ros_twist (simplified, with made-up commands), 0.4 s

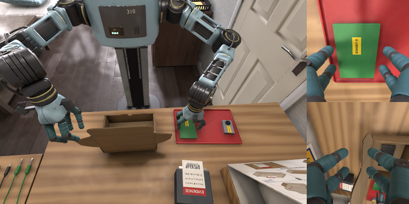R 605 -145 1046, 20 14 -97, -98 0 -20, 30, tips 19 -23 131, 19 23 132, -19 23 131, -19 -23 131. L 485 274 841, 0 0 -100, 8 100 0, 79, tips 18 48 131, 19 -47 131, -19 -47 132, -19 46 132. Base. Camera 836 86 1478, -61 4 -79, 6 100 0

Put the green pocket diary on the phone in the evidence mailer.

right_twist: {linear: {x: 0.000, y: 0.000, z: 0.000}, angular: {x: 0.00, y: 0.00, z: 0.00}}
right_gripper: {position: 0.030}
right_thumb: {thumb_x: 0.000, thumb_y: 0.000, thumb_z: 0.000}
right_index: {index_x: 0.000, index_y: 0.000, index_z: 0.000}
right_middle: {middle_x: 0.000, middle_y: 0.000, middle_z: 0.000}
right_ring: {ring_x: 0.000, ring_y: 0.000, ring_z: 0.000}
left_twist: {linear: {x: -0.001, y: 0.010, z: -0.024}, angular: {x: 0.01, y: 0.00, z: 0.02}}
left_gripper: {position: 0.084}
left_thumb: {thumb_x: 0.000, thumb_y: 0.000, thumb_z: 0.000}
left_index: {index_x: 0.000, index_y: 0.000, index_z: 0.000}
left_middle: {middle_x: 0.000, middle_y: 0.000, middle_z: 0.000}
left_ring: {ring_x: 0.000, ring_y: 0.000, ring_z: 0.000}
cmd_vel: {linear: {x: 0.000, y: 0.000}, angular: {z: 0.000}}
